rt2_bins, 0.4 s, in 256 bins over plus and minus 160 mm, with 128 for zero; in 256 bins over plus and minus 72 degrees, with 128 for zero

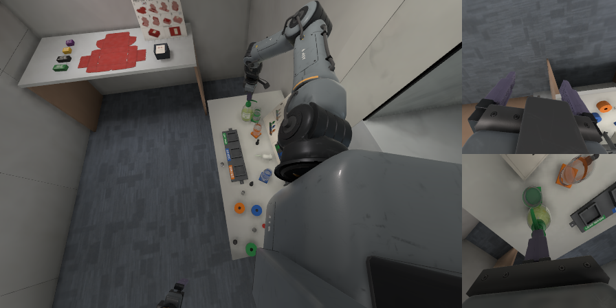R 183 -770 198, 0 0 -100, 17 99 0, 0. L 315 233 166, 0 0 -100, 0 -100 0, 94. Base. Head -80 66. Camera 171 -59 923, 7 -40 -91, -98 -18 0

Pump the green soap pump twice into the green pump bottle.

0 128 128 159 128 128 128 146 128 128 128 128 128 128 0 128 128 128 128 128
